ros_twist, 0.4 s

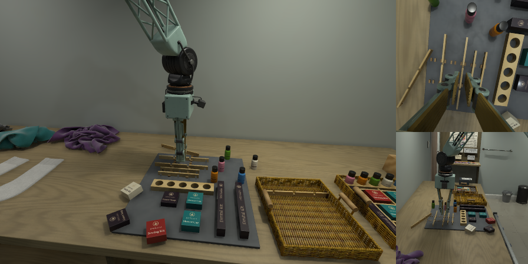R 662 -446 68, 0 0 -100, -100 0 0, 16. Base. Camera 7 -571 442, 92 9 -39, 10 -99 2

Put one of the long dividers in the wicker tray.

twist: {linear: {x: 0.002, y: -0.001, z: -0.064}, angular: {x: 0.00, y: 0.00, z: 0.00}}
gripper: {position: 0.016}
cmd_vel: {linear: {x: 0.000, y: 0.000}, angular: {z: 0.000}}
